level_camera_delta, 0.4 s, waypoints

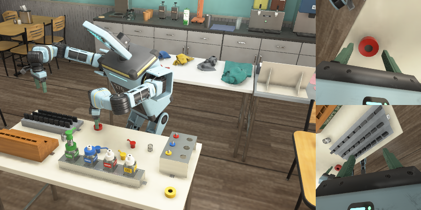R -710 797 1602, 0 100 0, -74 0 67, 75. L -364 1011 1542, 0 100 -1, 9 -1 -100, 76. Base. Camera 1049, 1 49 87, 100 -3 0

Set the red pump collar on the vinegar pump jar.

R500500500500500500500 L501521500500500500500 B500500500
